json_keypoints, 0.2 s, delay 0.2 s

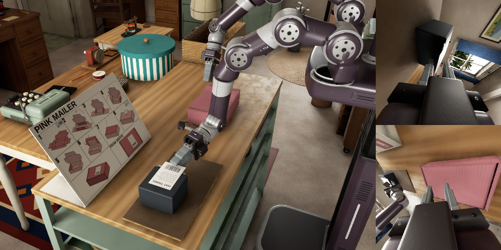R 553 -5 1021, -1 50 -87, 4 -87 -50, 30. L 463 485 947, 26 93 -27, -1 28 96, 26. Base. Camera 57 1255 1689, 35 -75 -56, -91 -42 0
{"right": {"points": [554.6, -65.0, 1125.6, 552.4, 16.2, 1033.8, 554.4, -27.1, 1009.0]}, "left": {"points": [431.8, 373.3, 979.0, 463.0, 491.0, 969.1, 463.4, 478.2, 924.9]}, "base": [0.0, 0.0, 0.000]}

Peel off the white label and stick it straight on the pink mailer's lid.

{"right": {"points": [554.2, -65.2, 1125.8, 552.0, 16.0, 1034.1, 554.0, -27.3, 1009.3]}, "left": {"points": [432.4, 373.5, 980.1, 463.0, 487.7, 957.5, 463.2, 482.1, 938.3]}, "base": [-0.1, 0.0, 0.000]}
